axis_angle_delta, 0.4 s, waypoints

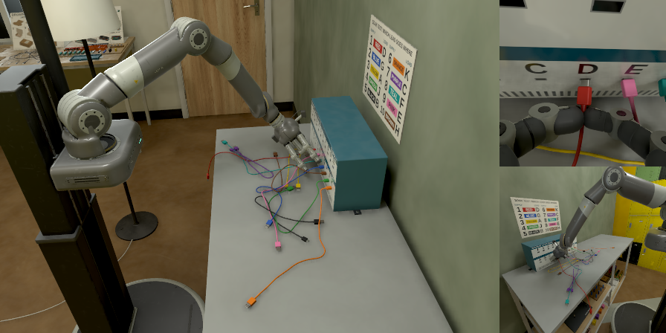R 753 315 57, 67 -10 -74, -8 -99 7, 0, tips 0 -11 158, 30 110 168, 0 9 161, -30 110 168. Base. Camera 509 -1015 893, 0 83 -55, 100 -4 -5

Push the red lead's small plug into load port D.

position: -3.1 -0.1 0.7; rotation: 0.10 0.99 -0.04 5.6; thumb: 0.0 0.3 -0.1; middle: 0.0 -0.6 -0.3; ring: 0.0 -0.1 0.1
